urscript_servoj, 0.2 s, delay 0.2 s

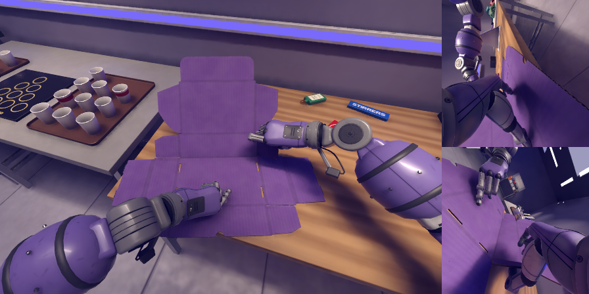R joints 57 45 -33 100 90 -45 -77, 553 -122 59, 54 26 -80, 3 94 33, 30, tips 16 16 107, 16 78 108, 6 44 74, -10 40 66. L joints 43 44 -52 131 16 -45 -35, 419 37 11, 73 -1 -68, 0 100 -1, 72, tips 15 12 123, 15 -105 124, 6 -44 74, -10 -40 66. Torso joints 379. Base. Head 0 49. Camera 178 0 475, 65 0 -76, 0 -100 0
servoj([0.9866, 0.7837, -0.5711, 1.7522, 1.5719, -0.7852, -1.3515]) # right
rq_move(175) # right
set_thumb([0.016, 0.016, 0.107]) # right
set_index([0.016, 0.078, 0.108]) # right
set_middle([0.006, 0.044, 0.074]) # right
set_ring([-0.010, 0.040, 0.066]) # right
servoj([0.7479, 0.7719, -0.9099, 2.2931, 0.2728, -0.7870, -0.6168]) # left
rq_move(65) # left
set_thumb([0.015, 0.012, 0.123]) # left
set_index([0.015, -0.105, 0.124]) # left
set_middle([0.006, -0.044, 0.074]) # left
set_ring([-0.010, -0.040, 0.066]) # left
set_torso([0.379])
set_base([0.000, 0.000, 0.0000])
set_head([0.0011, 0.8600])

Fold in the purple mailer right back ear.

servoj([1.0523, 0.7071, -0.6988, 1.9112, 1.0733, -0.8278, -0.8000]) # right
rq_move(177) # right
set_ring([-0.010, 0.039, 0.066]) # right
servoj([0.7442, 0.7650, -0.9167, 2.2597, 0.2763, -0.7776, -0.6167]) # left
rq_move(104) # left
set_thumb([0.032, -0.004, 0.126]) # left
set_index([0.021, -0.091, 0.128]) # left
set_middle([0.006, -0.044, 0.075]) # left
set_head([0.0028, 0.8600])
